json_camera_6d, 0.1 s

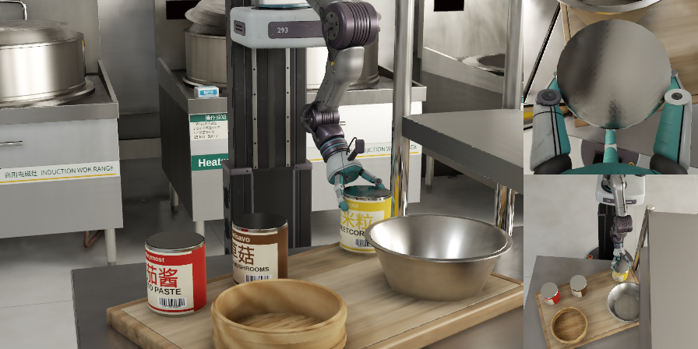R 200 70 1689, 33 84 -43, -93 38 2, 106, tips 0 -59 126, 55 32 124, -48 28 124. Camera 600, -1 -97 -25
{"arm": {"position": [0.200, 0.070, 1.689], "rotation": [-0.176, -0.392, -0.903, -0.926, 0.377, 0.016], "gripper": 0.106, "thumb": [0.000, -0.059, 0.126], "index": [0.055, 0.032, 0.124], "middle": [-0.048, 0.028, 0.124]}}

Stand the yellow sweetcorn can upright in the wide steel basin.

{"arm": {"position": [0.196, 0.068, 1.685], "rotation": [-0.164, -0.399, -0.902, -0.933, 0.361, 0.010], "gripper": 0.091, "thumb": [0.000, -0.035, 0.129], "index": [0.030, 0.018, 0.127], "middle": [-0.048, 0.027, 0.124]}}
